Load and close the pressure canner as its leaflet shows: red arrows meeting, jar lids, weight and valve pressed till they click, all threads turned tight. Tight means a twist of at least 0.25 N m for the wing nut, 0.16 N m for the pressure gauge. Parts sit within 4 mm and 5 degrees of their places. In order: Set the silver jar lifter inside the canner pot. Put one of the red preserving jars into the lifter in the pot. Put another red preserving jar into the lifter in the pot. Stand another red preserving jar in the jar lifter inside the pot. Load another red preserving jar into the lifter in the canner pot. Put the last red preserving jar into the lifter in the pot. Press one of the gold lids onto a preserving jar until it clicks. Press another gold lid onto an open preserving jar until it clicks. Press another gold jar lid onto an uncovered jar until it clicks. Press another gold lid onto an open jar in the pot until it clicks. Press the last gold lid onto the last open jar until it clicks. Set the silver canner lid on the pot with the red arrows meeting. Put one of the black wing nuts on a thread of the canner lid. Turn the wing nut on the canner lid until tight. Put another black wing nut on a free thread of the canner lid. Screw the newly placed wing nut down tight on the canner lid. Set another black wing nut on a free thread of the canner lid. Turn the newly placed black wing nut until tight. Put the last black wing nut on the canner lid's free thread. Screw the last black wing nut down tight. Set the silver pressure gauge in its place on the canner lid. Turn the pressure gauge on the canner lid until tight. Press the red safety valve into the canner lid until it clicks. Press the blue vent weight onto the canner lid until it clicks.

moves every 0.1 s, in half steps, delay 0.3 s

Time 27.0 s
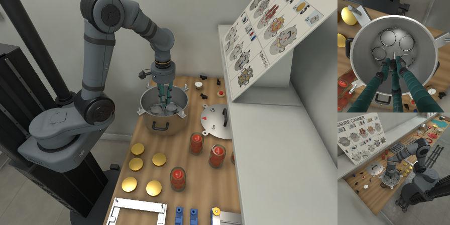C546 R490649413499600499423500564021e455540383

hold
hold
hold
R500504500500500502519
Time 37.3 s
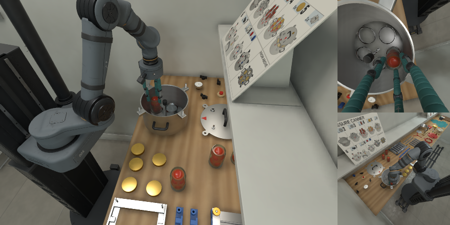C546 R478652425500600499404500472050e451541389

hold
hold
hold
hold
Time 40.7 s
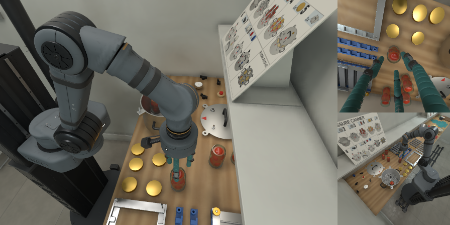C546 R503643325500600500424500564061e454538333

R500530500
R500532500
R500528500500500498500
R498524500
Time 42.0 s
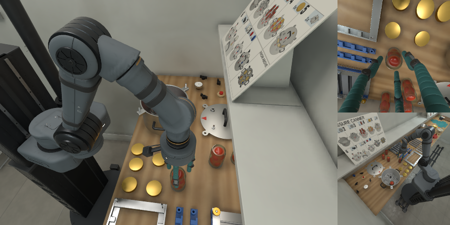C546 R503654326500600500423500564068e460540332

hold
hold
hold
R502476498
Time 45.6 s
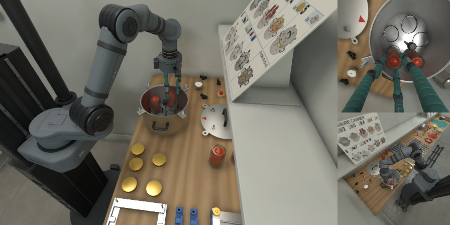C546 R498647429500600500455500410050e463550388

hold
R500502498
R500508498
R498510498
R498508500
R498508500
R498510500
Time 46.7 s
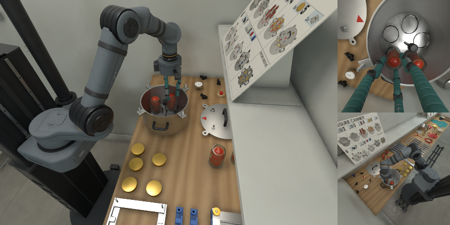C546 R498651429500600500455500411050e464551388

hold
R500502498500500500510
R500500498
hold
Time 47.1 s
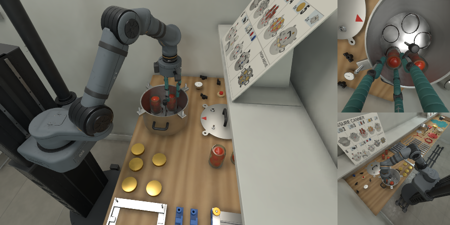C546 R498652429500600500455500411050e464551389

hold
hold
hold
hold
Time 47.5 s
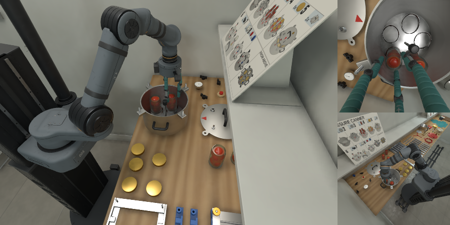C546 R498652429500600500455500411061e464551388

R500474500
R500446500
R500426500
R506420492502498498500
R538442462509494489500
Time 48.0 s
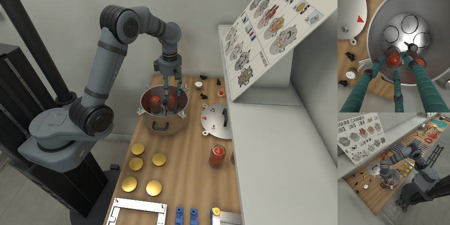C546 R498648429500600500455500411061e464550388

R571470426513492479500
R586490405518492475500
R586500401518492473500
R579508399514492471500
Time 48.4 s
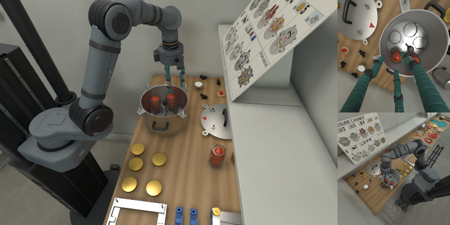C546 R503634423506600505458507409061e460545381

R569514394512494469500
R559518390510496469500
R549520385506500468500
R545522389502502468500
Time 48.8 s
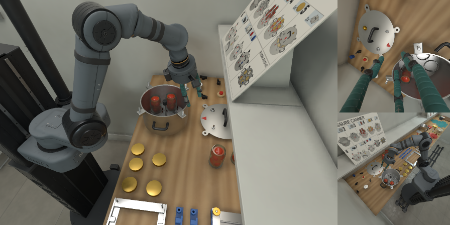C546 R523635398529594518469527409061e457541355

R543520392500504468500
R539516394498506470500
R535512398498506474500
R532508412495504478500
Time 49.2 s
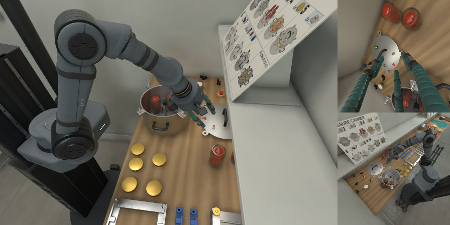C546 R534640373551584520476536410061e454541341

R527506422491506483500
R520504443491506487500
R512504465493504492500
R507504480
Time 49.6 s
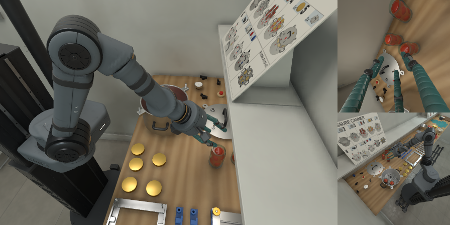C546 R540642355564575517480538410061e455541336

R502502494498502500500
hold
R500500500
hold
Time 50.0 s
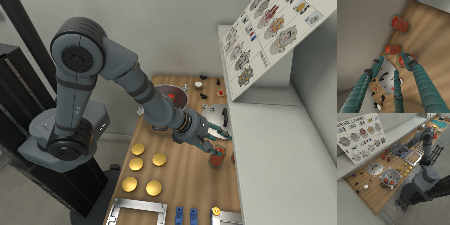C546 R542643348568572512479535409061e458541335

hold
hold
hold
R504514502500500500520
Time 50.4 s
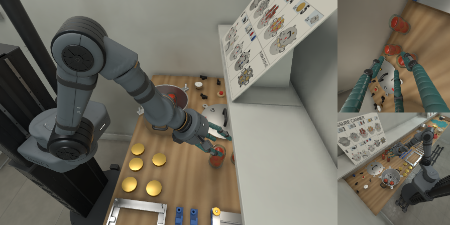C546 R542643348568572512479535409061e458541335

R508526503e524516502
R512530503e526520502
R510528501
R510522503
R508516503
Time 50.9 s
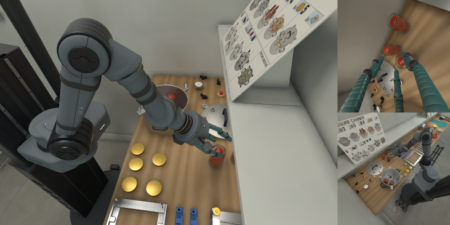C546 R543646349568572512479535409065e461543336

hold
R500502500
hold
hold
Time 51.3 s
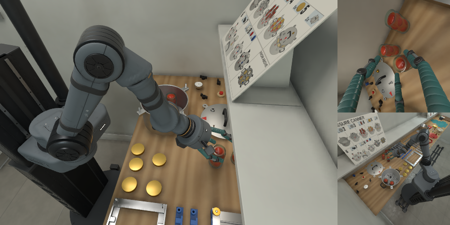C546 R545651349568572512479535409081e466546336

R502502500500500498471
R502504500
R502504500
hold
hold
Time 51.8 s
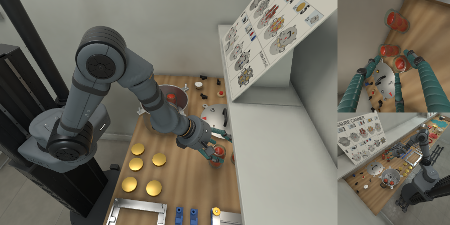C546 R545651349569572512479535409078e466547337

hold
R494484508500496500500
R483470517500490500500
R462476538500480500500
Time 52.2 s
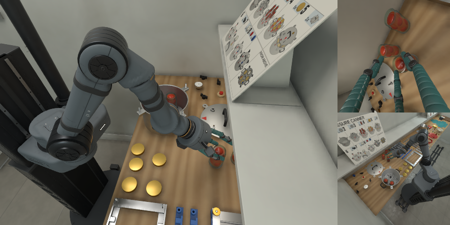C546 R545652349569572512479535409061e467547337

R442492554502472500500
R442500554502470500500
R451504543500474500500e480500493
R472514524500486500500e494510494
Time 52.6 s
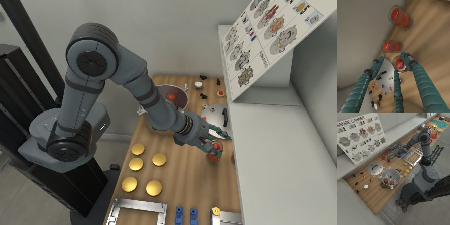C546 R539648355567572519489535407061e460543336

R489522509e508518499
R498516502e508516499
R500506500500498500500
hold
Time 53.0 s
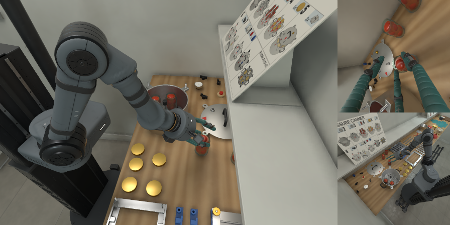C546 R531650363564572528502535406061e459545335

hold
R500498500500500502521
R500496500
hold
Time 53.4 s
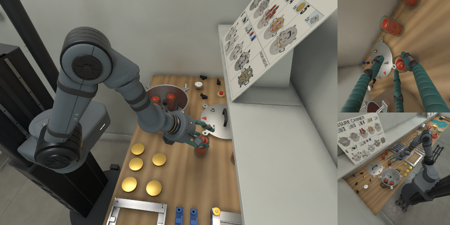C546 R531652363563572529503535406061e459546335

hold
hold
hold
hold
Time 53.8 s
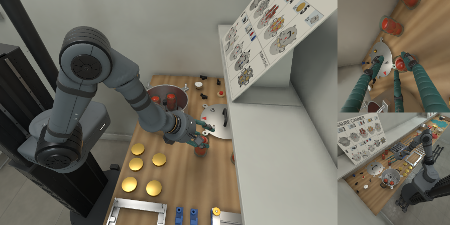C546 R531651363563572529503535406061e459545335

hold
hold
hold
R510502503500504504500
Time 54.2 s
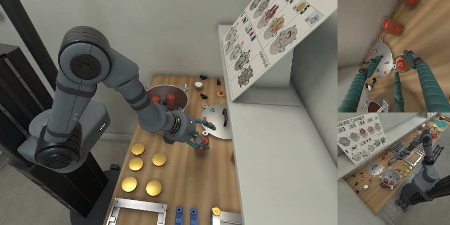C546 R531651363563572529503535406081e458545335

R520506507497510510500
R522506507495514516500
R520504503495518520500
R514502499492522524500
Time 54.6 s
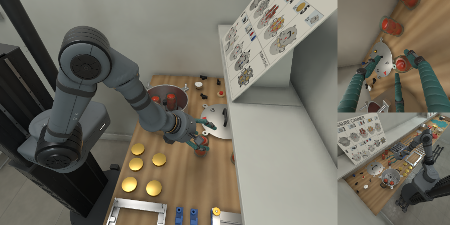C546 R532651363562573528502535406082e459545335

R508502497492522526500
R504504498494522528500
R501504492492522530500e526498538
R499502490492522532500e526506528
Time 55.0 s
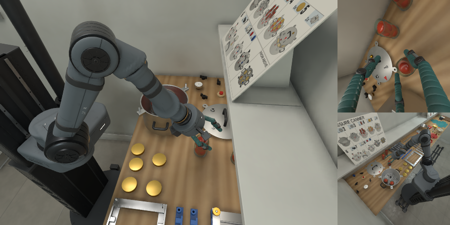C546 R536652364552584516481529406082e463544343

R497500488494522534500e533514522
R488500493496520534500e535516518
R478502497498518534500e533516516
R470502498498516530500e529516514
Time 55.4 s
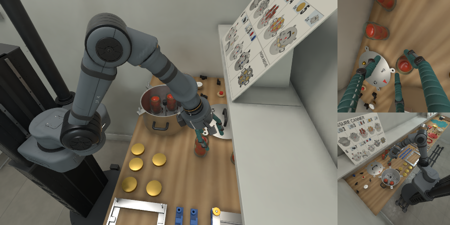C546 R536653363532594505461519410082e470545349

R470502500496514526500
R476502500497510520500
R484502501499508514500
R492502499
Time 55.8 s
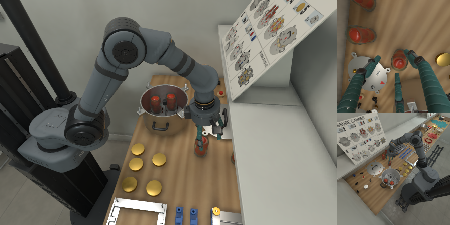C546 R532653362511599501447507415082e475548352

hold
R498500500500500502500
hold
hold
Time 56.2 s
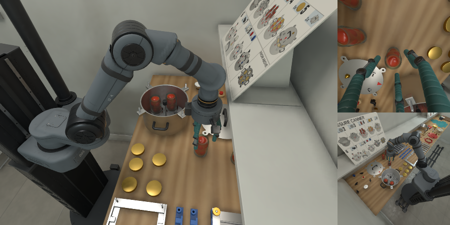C546 R528653362501600500442500419082e478550353

R502504500500500498460
R502506500500500498460
R500504500500500500460
hold
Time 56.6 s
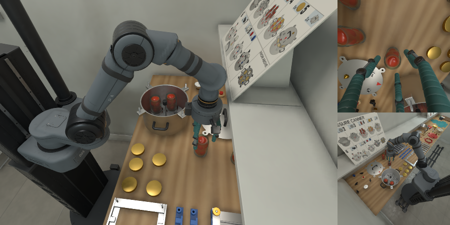C546 R528653362500600500442500419082e478550353

hold
hold
hold
hold
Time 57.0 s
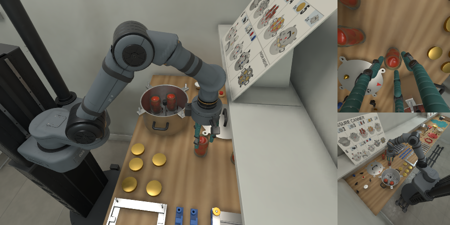C546 R528654362500600500442500419054e478550353

hold
hold
hold
hold
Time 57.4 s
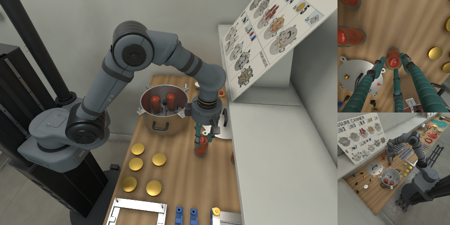C546 R528654362501600500442500419051e478550353

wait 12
R498476498
R498446500
R499414508500498498500
R495396518500494498500
R490388535500490498500
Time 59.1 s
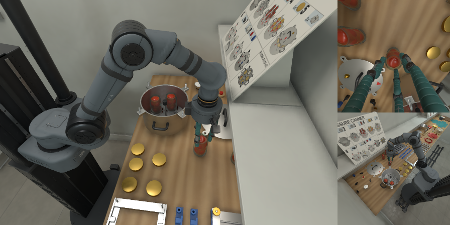C546 R528649362500600500442500419051e476548353

R483386553500486500500
R472394568500482500500
R461404578500482500500
R449418585500480500500
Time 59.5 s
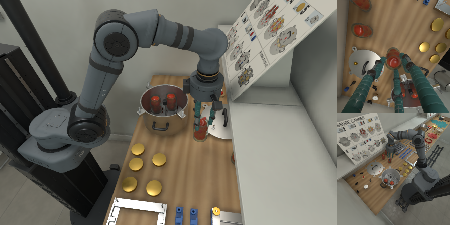C546 R525625369500600500447500415050e468543355

R436432588500478500500
R419448583500474500500
R403464576500470500500
R390490561500468502500
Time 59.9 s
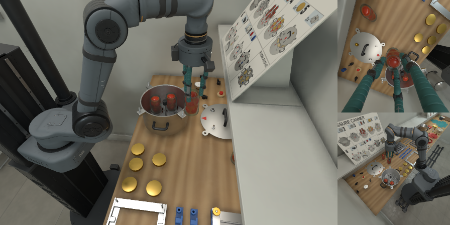C546 R516609384501600500459500409050e462540361

R383512547502468502500
R385534537502468502500
R394552529500470502500
R431576520500480502500
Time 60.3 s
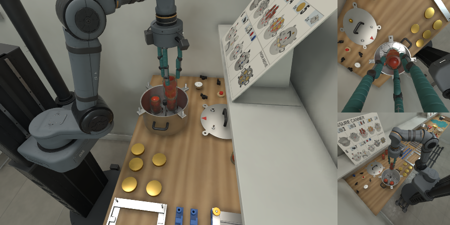C546 R494604399501600499480500402051e449536365

R469598508
R492606501
R500602500
R500588500
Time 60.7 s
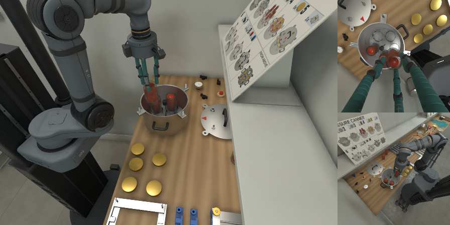C546 R475618405502600500498500400051e438534360

R500572500
R500552498
R502534498
R500516500
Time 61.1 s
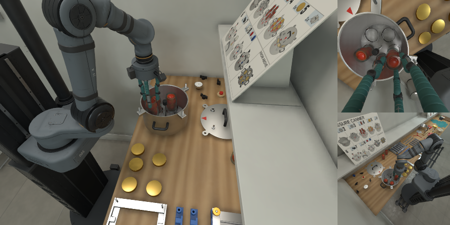C546 R475642405500600500498500400051e444536367

hold
R500498500
hold
hold
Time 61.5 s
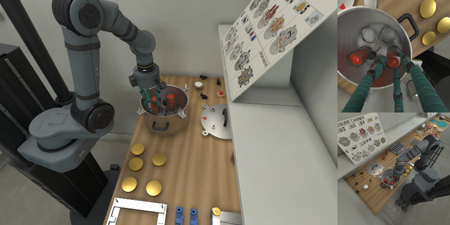C546 R475647405501600500498500400050e446536369

hold
hold
R500496500
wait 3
R500500500
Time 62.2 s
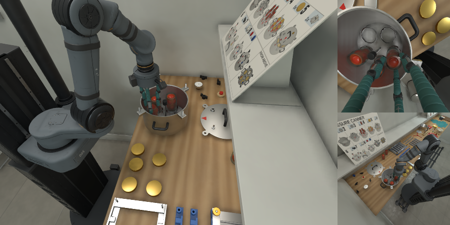C546 R475647405501600500498500400050e446536369

R498506500
R496508500
R496508500
R498510500
R500510500
R500508500
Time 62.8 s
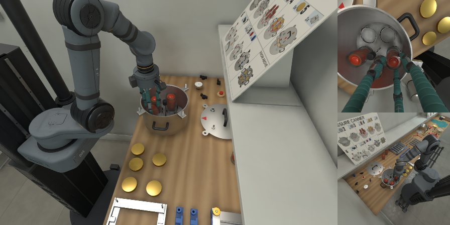C546 R475648405501600500498500400050e446536370

R500508502
R500510504
R500508502
hold
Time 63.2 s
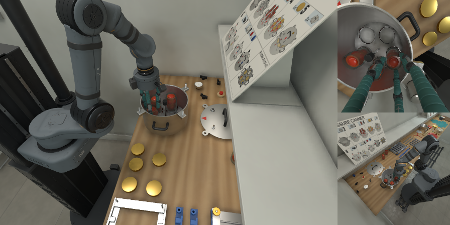C546 R475650405501600499498499400051e447537371

hold
R500500500500498500510
R500498500
hold
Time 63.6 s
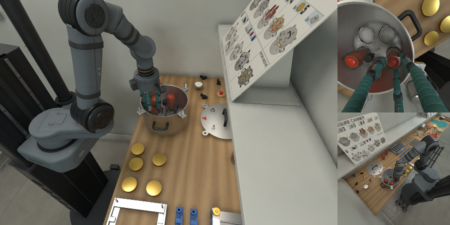C546 R475652405501600500498500400050e448537372

hold
hold
hold
hold
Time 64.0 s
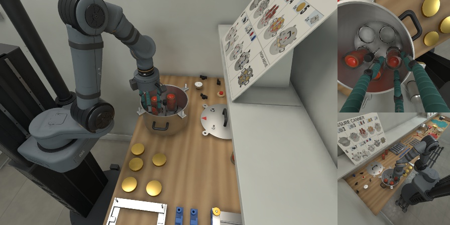C546 R475652405501600500499500400061e448537372

hold
hold
hold
R500502500
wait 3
R500476500
R500450500
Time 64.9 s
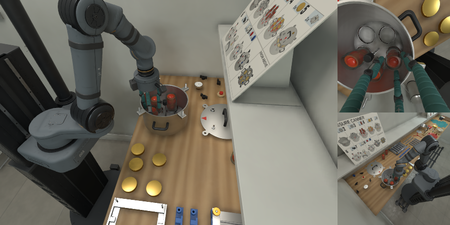C546 R475652405501600500499500400061e448537372

R498430500
R504424500502500498500
R538446504513502487500
R574474507524504475500e480496463
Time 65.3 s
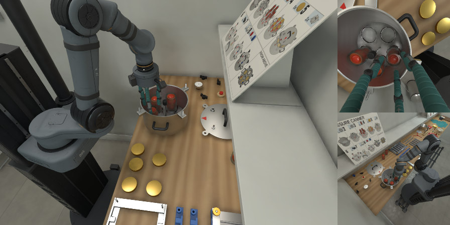C546 R475644405501600500499500400061e445536369

R598486508530504470500e488498467
R610488511532504466500
R616486503530504464500
R621484492526506462500
